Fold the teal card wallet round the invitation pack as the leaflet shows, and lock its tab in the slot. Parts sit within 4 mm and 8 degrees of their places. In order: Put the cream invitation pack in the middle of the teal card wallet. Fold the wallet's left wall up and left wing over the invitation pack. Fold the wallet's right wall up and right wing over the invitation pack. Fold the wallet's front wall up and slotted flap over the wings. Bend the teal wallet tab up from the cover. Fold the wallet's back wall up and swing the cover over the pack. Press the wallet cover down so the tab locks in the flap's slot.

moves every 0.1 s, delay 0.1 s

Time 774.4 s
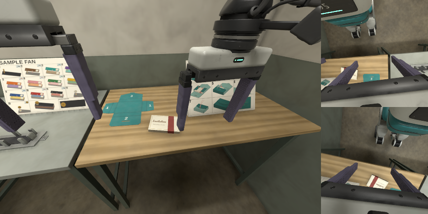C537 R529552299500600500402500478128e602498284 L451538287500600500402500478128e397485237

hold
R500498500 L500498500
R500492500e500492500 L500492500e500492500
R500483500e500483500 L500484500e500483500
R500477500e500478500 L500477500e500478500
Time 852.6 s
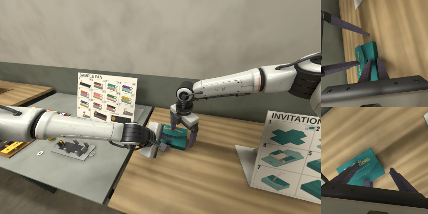C537 R527615337506600502554498416120e587523306 L511619331550576541475558423020e414534281

R500503500
R500503501 L499504501
R500502501
R500502500 L499504502
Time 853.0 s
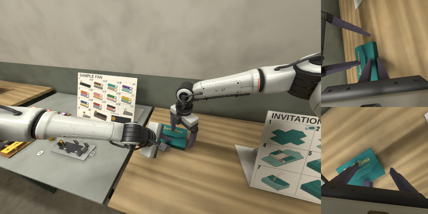C537 R527616337506600502554498416120e587523306 L511619331550576541475558423020e414534281

R500502500
L499504502
L499504502e503498501
Le503498501
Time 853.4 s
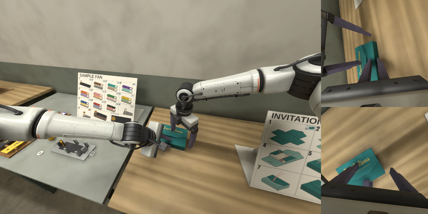C537 R527617337506600502554498416120e587523306 L511619332550576541475558423020e415534281

hold
hold
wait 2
R500502501
hold
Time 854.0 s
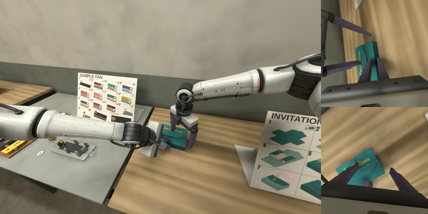C537 R527617337506600502554498416120e587524306 L511619332550576541475558423020e415534281

R500503500
R500504500
R500506500
R500509501
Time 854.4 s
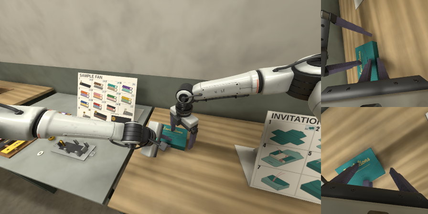C537 R527618337505600502554499416119e587524306 L511619332550576541475558423020e415534282

R500512501
R501514501
R501514500
R501514500
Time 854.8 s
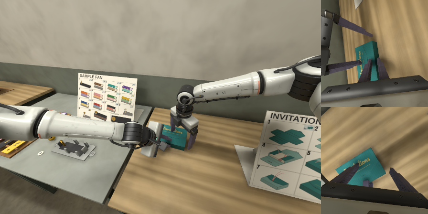C537 R527618337504600504554502416118e588525306 L511619333549576542475558423020e415534282

hold
hold
R501508500 L499504501498499500535
R501503500
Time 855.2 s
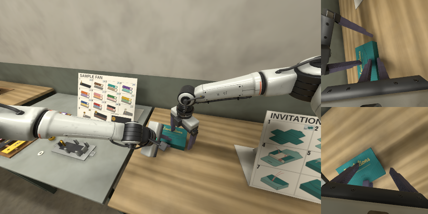C537 R527618337503600504554502416119e589524306 L511619332550576542475558423021e415534282

R501498501 L499502500
R500494501 L500497500
R500489500 L499491498500500500500
R501485499 L497488495
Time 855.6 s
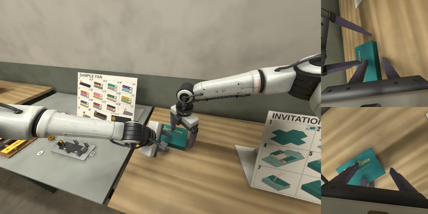C537 R527616337505600502554499416120e587523305 L511618331549577541475557422056e414532281

R507480500500500501500 L491480494497499503500
R514474500499500502500 L483472495494497506500
R522469500499500502500 L474466492492497508500
R525468500499500502500 L466466488491497509500
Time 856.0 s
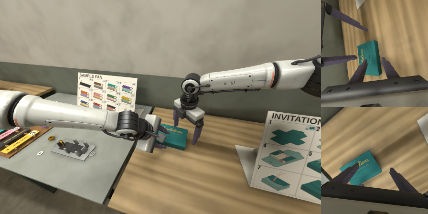C537 R533605337503600501554499416120e595520301 L504607329542583537474550417056e412520277

R522473500499500502500 L467473487492497508500
R518480499e516493487 L473481490493498507500e490483488
R513487500500500501500 L481489493495499505500
R508492500 L489493496497500503500
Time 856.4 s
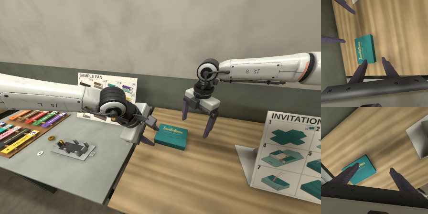C537 R541595336500600501554500416120e603517295 L492597324533590530472539412056e407512271

R504496500 L495497498
hold
hold
hold
hold
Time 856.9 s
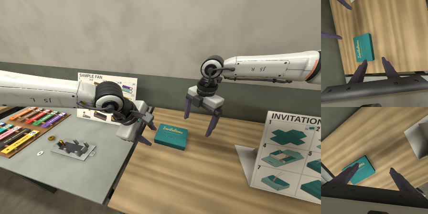C537 R542594336500600501554500416120e603517295 L491596324532590528472538412056e407511271

hold
L500501501
hold
hold
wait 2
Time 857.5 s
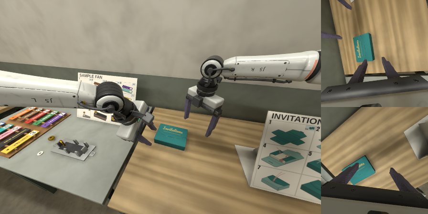C537 R542594336500600501554500416120e603517295 L491597324532591528471538412056e407512271

hold
hold
hold
hold
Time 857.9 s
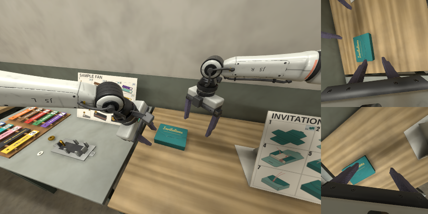C537 R542594336500600501554500416120e603517295 L491597324532591528471538412056e407512271

hold
hold
hold
hold
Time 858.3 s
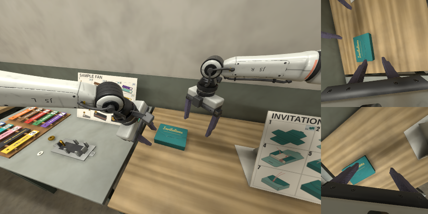C537 R542594336500600501554500416120e603517295 L491597324532591528471538412056e407512271

done
